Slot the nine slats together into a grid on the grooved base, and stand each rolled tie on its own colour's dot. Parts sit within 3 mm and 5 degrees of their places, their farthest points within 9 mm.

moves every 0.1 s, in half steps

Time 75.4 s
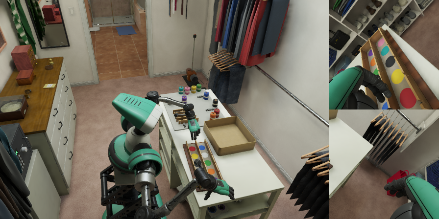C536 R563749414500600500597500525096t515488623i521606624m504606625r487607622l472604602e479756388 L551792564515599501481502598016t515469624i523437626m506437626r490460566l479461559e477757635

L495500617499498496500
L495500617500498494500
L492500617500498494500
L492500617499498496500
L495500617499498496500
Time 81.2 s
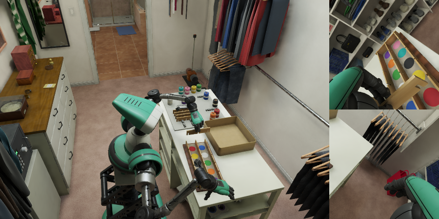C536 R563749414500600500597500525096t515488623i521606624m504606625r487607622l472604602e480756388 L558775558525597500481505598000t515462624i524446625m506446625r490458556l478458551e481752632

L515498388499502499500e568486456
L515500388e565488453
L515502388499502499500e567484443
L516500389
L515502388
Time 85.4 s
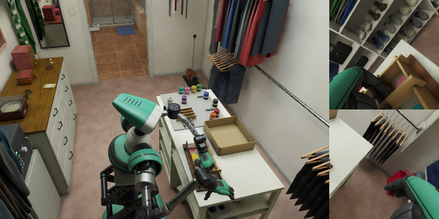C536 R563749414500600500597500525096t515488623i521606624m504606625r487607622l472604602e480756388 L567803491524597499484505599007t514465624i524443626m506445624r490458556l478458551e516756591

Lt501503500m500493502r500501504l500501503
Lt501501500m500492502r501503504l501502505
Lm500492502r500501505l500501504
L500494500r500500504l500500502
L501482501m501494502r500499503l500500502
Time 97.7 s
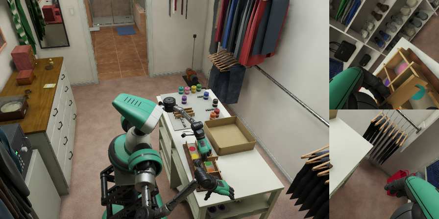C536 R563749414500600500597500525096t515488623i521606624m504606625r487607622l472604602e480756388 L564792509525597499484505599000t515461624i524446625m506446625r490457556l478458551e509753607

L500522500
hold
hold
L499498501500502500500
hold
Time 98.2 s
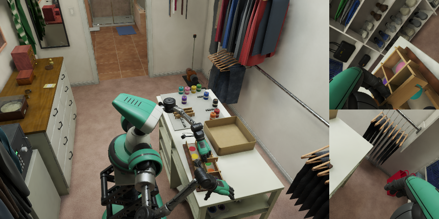C536 R563749414500600500597500525096t515488623i521606624m504606625r487607622l472604602e480756388 L564794509525597498485506599000t515461624i524446625m506446625r490457556l478458551e509754607

L501500501
L501502501
L501504501501502499500
L501504501
L500504500
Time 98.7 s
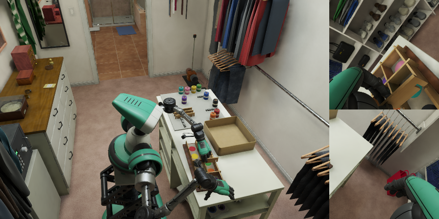C536 R563749414500600500597500525096t515488623i521606624m504606625r487607622l472604602e480756388 L565795510526597499486505599000t515461624i524446625m506446625r490457556l478458551e509755607

hold
hold
hold
L499502499500498500500
L499506499499498501500
L497508500
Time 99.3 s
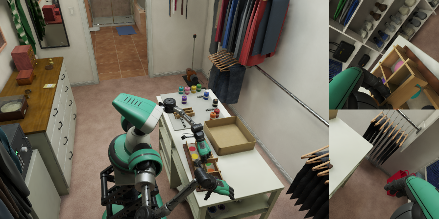C536 R563749414500600500597500525096t515488623i521606624m504606625r487607622l472604602e480756388 L564796509525597498485506599000t515461624i524446625m506446625r490457556l478458551e509755607

L499510501
L499512501
L500514500
L500514500
L500516500
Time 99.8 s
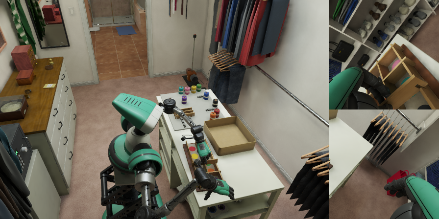C536 R563749414500600500597500525096t515488623i521606624m504606625r487607622l472604602e480756388 L564799509525597498485506599000t515461624i524446625m506446625r490457556l478458551e509757607

L500518500
L500518500
L500516500e500500500
L500514500
L500508500
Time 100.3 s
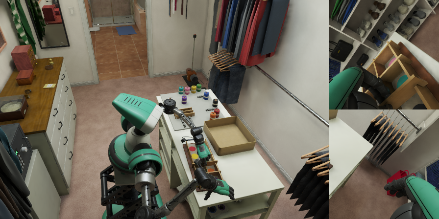C536 R563749414500600500597500525096t515488623i521606624m504606625r487607622l472604602e480756388 L564803509525597498485506599000t515461624i524446625m506446625r490457556l478458551e509758607

hold
hold
Lt502489496i499505498m500504498
Lt500496499i500502500m500501500
Lt500501500i500499500m500499500
Lt500501500i500499500
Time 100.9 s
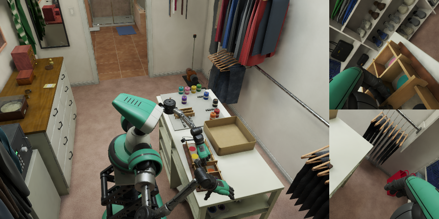C536 R563749414500600500597500525096t515488623i521606624m504606625r487607622l472604602e480756388 L564803509525597498485506599003t515463625i524445625m506446624r490457556l478458551e509758607

Lt500501499i500498499m500497500
Lt500502500i500497500m500497501
Lt500504500i500496500m500494501
Lm500494501
Lt500502500i500498500m500493502
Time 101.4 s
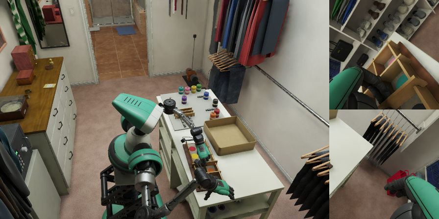C536 R563749414500600500597500525096t515488623i521606624m504606625r487607622l472604602e480756388 L564803509525597498485506599011t515467624i524441625m506442623r490457556l478458551e508758607

hold
L500498500m501495502
L501488501m501495502
L503476500501500501500
L505466503503500506500m500500501r500501502l500501501
L508462506502500511500i500499500m499502500r500503503l501503503
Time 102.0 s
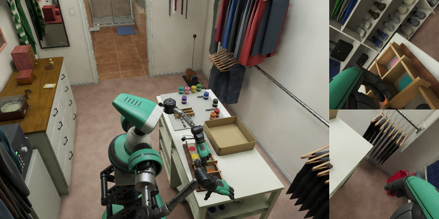C536 R563749414500600500597500525096t515488623i521606624m504606625r487607622l472604602e480756388 L565799510523597499485505599014t515467624i524440625m507437626r490458556l478458551e509756606

L518472511505500520500r500502506l500501504
L523486514507500526500r500501504l501501503
L525496513507500526500l501501505
L519500512506500522500r500500502
L512508508505500514500r500500502l500500504
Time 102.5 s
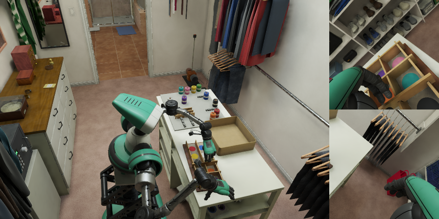C536 R563749414500600500597500525096t515488623i521606624m504606625r487607622l472604602e480756388 L569795513504600504485497599013t515467624i524439625m506439625r490460562l479461557e513755599

L505512503r500500502l500500502
L501518501r500500502
L500520503r500500502
L500522503r500500502
L500518500
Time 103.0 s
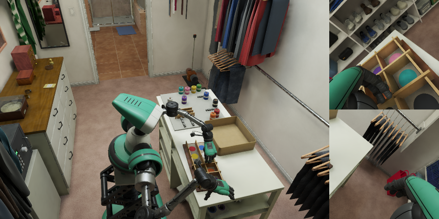C536 R563749414500600500597500525096t515488623i521606624m504606625r487607622l472604602e480756388 L570800514501600505485495599013t515467624i524439625m506439625r490460565l479461559e513757598

L499512499
Le500496500
hold
Li500499501
L500502500499500501500
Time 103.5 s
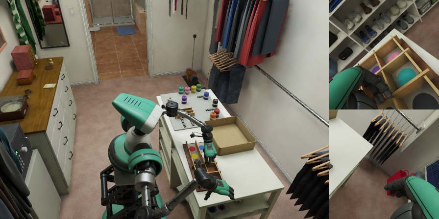C536 R563749414500600500597500525096t515488623i521606624m504606625r487607622l472604602e480756388 L570801513501600505485495599013t515467624i524440625m506439625r490460566l479461559e513757598

L500506500
L500512500i500498501
L500516500
L501520501i500496501
L500522503i500495501
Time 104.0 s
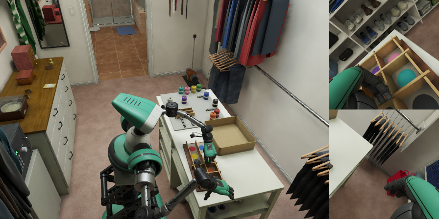C536 R563749414500600500597500525096t515488623i521606624m504606625r487607622l472604602e479756388 L569802513501600503485497599011t515467624i523443625m506440625r490460566l479461559e513758598

L501520504i501494502
L501504504i501493502m501498501
L501488504i501492502
L501486501i501492502
Li501497501
